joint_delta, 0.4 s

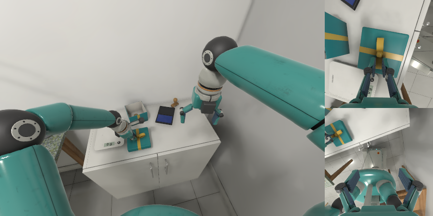R joints -30 18 83 -17 90 31, 427 -100 352, 0 0 -100, 0 -100 0, 96. L joints 2 29 113 -23 24 -49, 517 193 81, 26 -17 -95, -89 -43 -16, 15. Torso joints 521. Camera 142 5 700, 70 5 -71, 7 -100 0

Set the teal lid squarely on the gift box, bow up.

R500501499500500500500 L484493343565634476493
